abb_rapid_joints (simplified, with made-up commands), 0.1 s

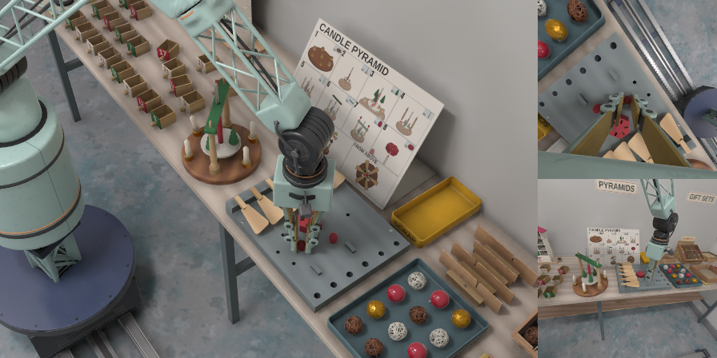R joints 82 43 95 0 42 -108, 142 -819 28, 0 0 -100, -43 90 0, 19. Torso joints 19. Base. Camera -647 -1267 1281, 54 37 -75, 56 -83 -1
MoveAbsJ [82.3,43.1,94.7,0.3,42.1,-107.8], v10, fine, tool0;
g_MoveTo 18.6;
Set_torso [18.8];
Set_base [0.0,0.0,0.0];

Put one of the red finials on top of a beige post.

MoveAbsJ [82.3,42.3,94.6,0.3,42.9,-107.8], v40, fine, tool0;
g_MoveTo 0.0;
Set_base [0.1,0.0,0.0];
